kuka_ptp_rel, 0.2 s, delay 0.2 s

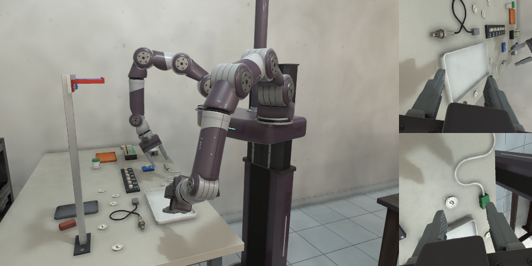R joints 30 52 17 108 4 28 73, 269 -299 110, -36 24 -90, -88 22 42, 58. L joints 17 60 34 68 -119 -66 84, 446 119 132, -5 -85 -52, -44 -45 78, 58. Torso joints 836. Base. Camera 810 797 513, -56 -80 -22, -82 58 0

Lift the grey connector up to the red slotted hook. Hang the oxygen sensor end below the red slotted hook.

R: PTP_REL {A1 -0.50, A2 5.94, A3 -4.85, A4 -1.64, A5 16.86, A6 3.69, A7 -16.43}
L: PTP_REL {A1 -4.00, A2 3.60, A3 -1.74, A4 -6.32, A5 -2.25, A6 0.58, A7 -10.60}
SET_torso({t1 -1.6})
